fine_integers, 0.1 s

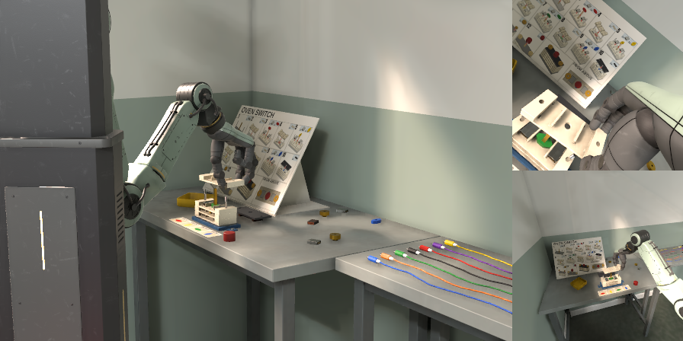R 487 -277 133, 4 -2 -100, 70 -72 4, 44, tips 20 23 149, 30 83 150, 7 89 150, -14 52 67. Base. Camera -1562 -491 545, 98 7 -19, 7 -100 0
48742,-27663,13252,28790,11710,542,4402,1961,2286,14852,3045,8344,14984,663,8852,15026,-1363,5201,6749,0,0,0

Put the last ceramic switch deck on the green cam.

49002,-25730,12744,29249,10719,566,2934,2429,6650,13380,2821,6299,14377,669,6249,14091,-1362,5210,6752,0,0,0
